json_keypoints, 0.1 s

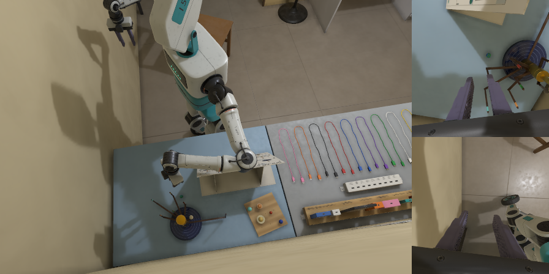R 240 -460 301, 0 0 -100, -87 49 0, 52. L 425 388 212, 15 1 -99, 1 100 1, 28. Base. Camera 393 752 1395, -18 -37 -91, -85 53 -5
{"right": {"points": [239.9, -460.1, 420.9, 271.3, -477.6, 300.9, 208.9, -442.5, 300.9]}, "left": {"points": [406.3, 387.1, 330.7, 425.0, 412.2, 212.4, 424.7, 364.2, 211.9]}, "base": [0.0, 0.0, 0.000]}

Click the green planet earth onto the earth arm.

{"right": {"points": [240.3, -460.3, 420.8, 271.6, -477.8, 300.9, 209.2, -442.7, 300.8]}, "left": {"points": [390.4, 364.4, 318.6, 408.1, 397.4, 202.1, 425.1, 352.5, 201.9]}, "base": [0.1, 0.0, 0.000]}
